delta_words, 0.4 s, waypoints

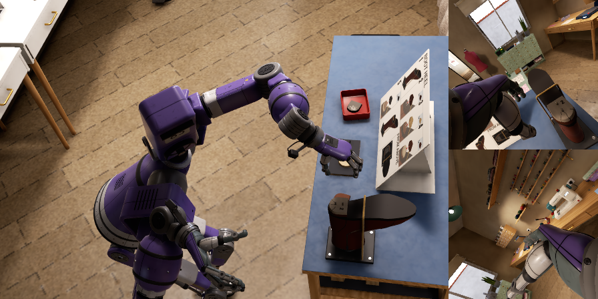R -166 1158 630, 99 -7 -13, -13 11 -99, 96, tips 15 -12 123, 21 106 124, 4 106 125, -13 107 122. L 102 1408 1020, 11 99 -7, -97 12 23, 65, tips 15 -6 125, 24 -87 125, 6 -87 125, -10 -40 66. Base. Camera 1711, -13 77 63, 99 17 0

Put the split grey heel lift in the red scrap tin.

R right 0 tipaway 0 L left 8 up 6 near 51 tipaway 4 ccw 1 tipleft 7 open 1t500500500i500500500m500500500r500500500 B500500500
